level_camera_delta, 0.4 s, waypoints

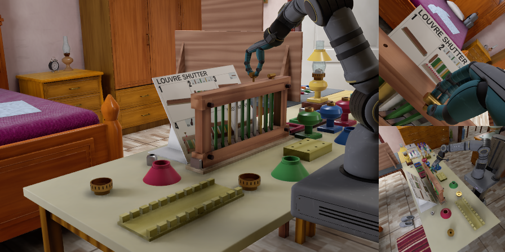R 201 189 1395, -7 99 7, -70 -10 70, 10, tips 13 28 105, 20 50 105, 5 50 105. Base. Camera 479, -1 25 97, 100 3 0

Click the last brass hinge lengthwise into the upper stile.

R401489460500500500490t502514495i499492497m500493497 B500500500
